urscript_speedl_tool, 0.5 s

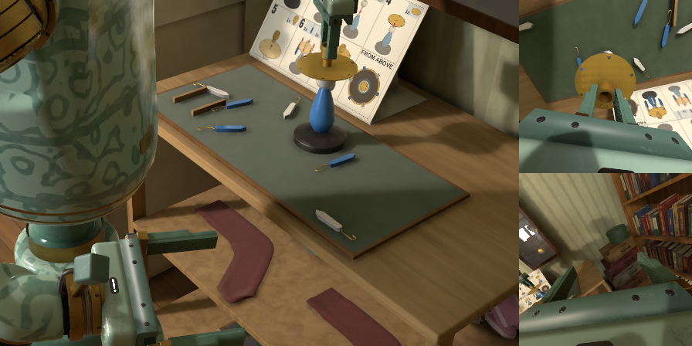R -18 572 635, 95 7 29, 27 25 -93, 110. L 165 708 1488, 0 100 0, -21 0 98, 29. Base. Camera 1656, 2 56 83, 100 -4 0

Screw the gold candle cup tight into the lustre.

speedl(in_tool([0.000, 0.000, 0.000, 0.00, 0.00, 0.00]), a=5) # right
rq_move(0) # right
speedl(in_tool([0.001, -0.002, 0.001, 0.00, -0.01, 2.17]), a=5) # left
rq_move(210) # left
set_base([0.000, 0.000, 0.000])
